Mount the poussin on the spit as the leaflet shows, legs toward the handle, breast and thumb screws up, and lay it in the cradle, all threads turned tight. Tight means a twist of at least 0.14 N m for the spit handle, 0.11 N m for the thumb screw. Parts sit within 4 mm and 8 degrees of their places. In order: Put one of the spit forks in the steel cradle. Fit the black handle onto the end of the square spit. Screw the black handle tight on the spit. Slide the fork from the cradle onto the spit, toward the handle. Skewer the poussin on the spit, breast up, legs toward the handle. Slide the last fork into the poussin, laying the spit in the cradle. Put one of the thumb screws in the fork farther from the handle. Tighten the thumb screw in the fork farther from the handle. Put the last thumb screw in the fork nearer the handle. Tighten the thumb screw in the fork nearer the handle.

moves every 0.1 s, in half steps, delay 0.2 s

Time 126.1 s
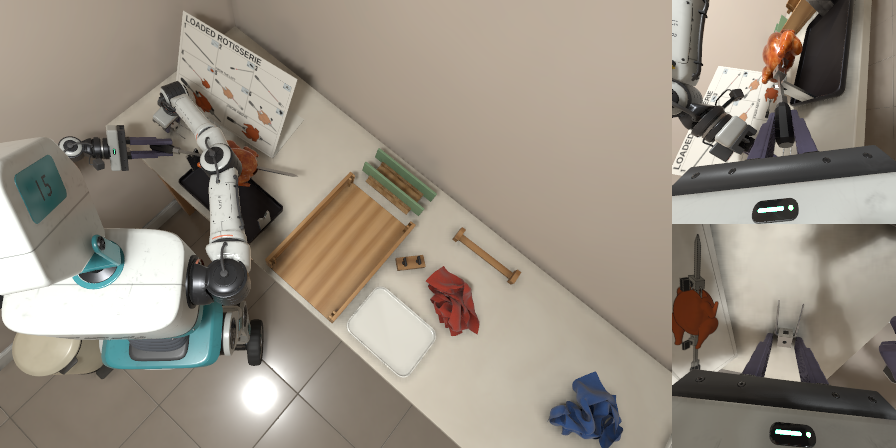C570 R388819446469593520446500416041e449740371 L397799414592532524490577437027e290767339

hold
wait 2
R502480501
R504460499500496500500
R524442490502480494500
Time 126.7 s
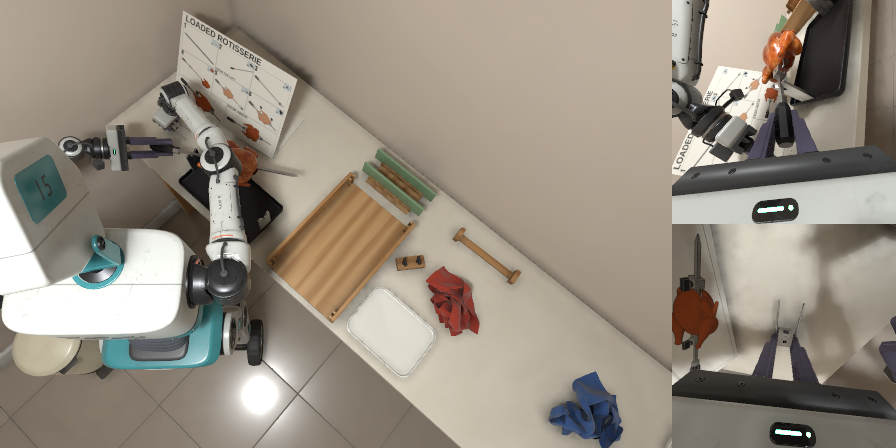C570 R388819446469593520446500416024e449740371 L397799414592532524490577437027e290767339

R546436476503460488500
R571438464505440483500
R588450455504426478500
R597454453505420476500
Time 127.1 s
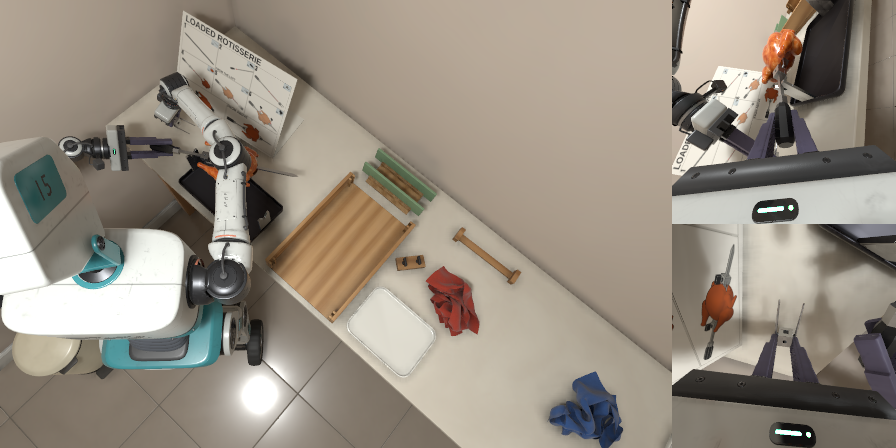C570 R393807443470594518459504409024e458732373 L397799414592532524490577437027e290767339

R599454452505418476500
R599454452503418476500
R601456454503418476500
R600454456505418476500
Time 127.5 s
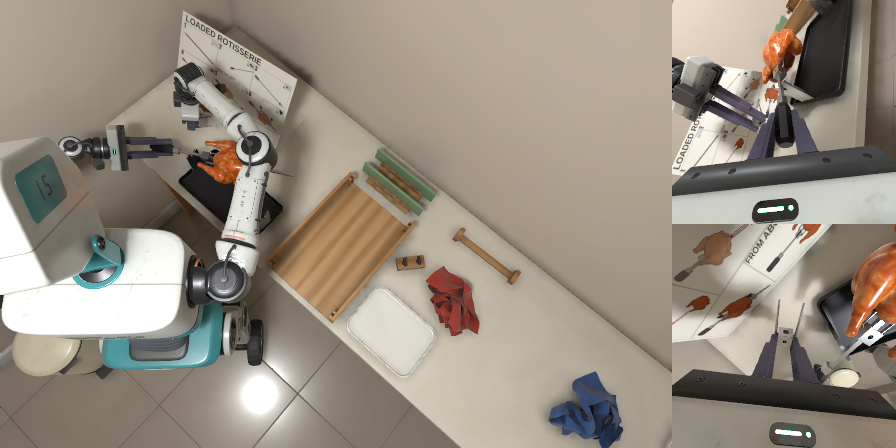C570 R413796433479598507517511402024e475723371 L397799414592532524490577437027e290767339

R600454456505418476500
R603460455503418476500
R603466455500416479500
R605476453493416481500
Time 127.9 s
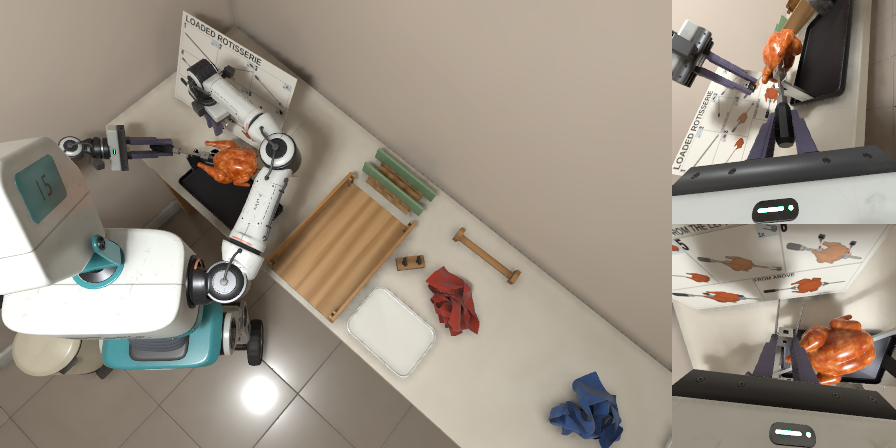C570 R435786423495600503572506431024e490716366 L397799414592532524490577437027e290767339

R608486452489416482500
R606496449482418484500e555496460
R606504449477418485500e551500461
R608510450475420486500e549506460
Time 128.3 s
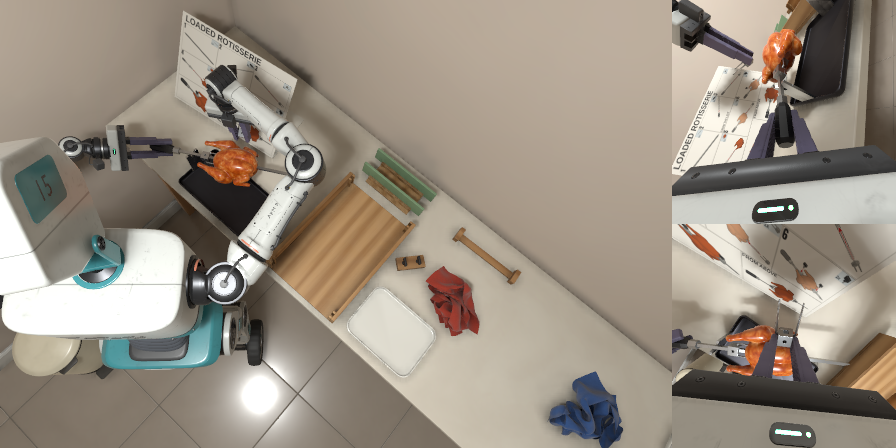C570 R458780412508600501599493488024e504713357 L397799414592532524490577437027e290767339

R608512450475420486500
R606512451475420486500
R608512452475420486500
R607510454475420486500
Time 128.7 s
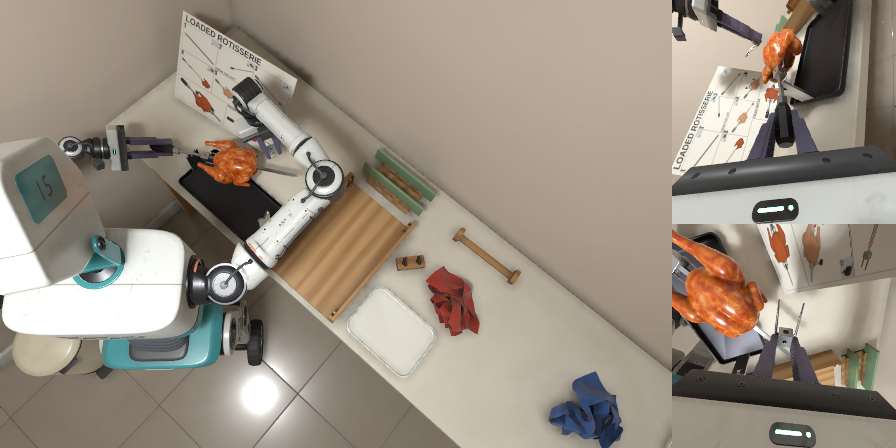C570 R482782401520598492586486549024e516714348 L397799414592532524490577437027e290768339

R600514456475424486500
R575528465478438490500
R542542479483454493500
R510544493491474495500e503506497
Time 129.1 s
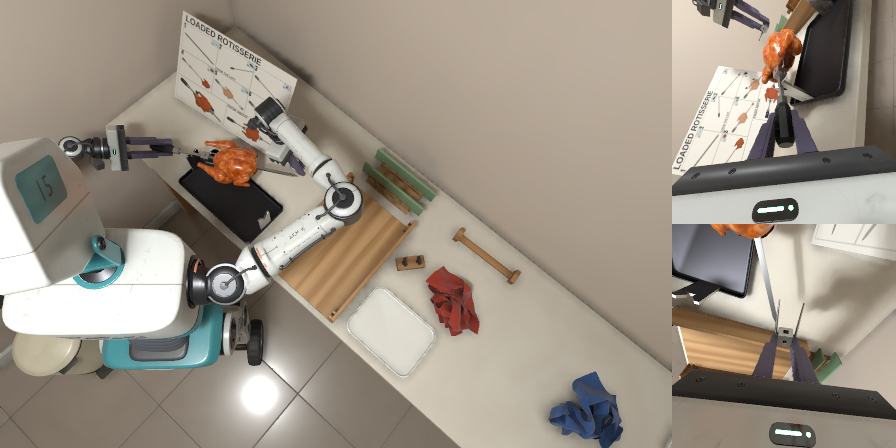C570 R505785390535593491541493591024e526717336 L397799414592532524490577437027e290768339

R489536501
R488518505
R495506503
hold
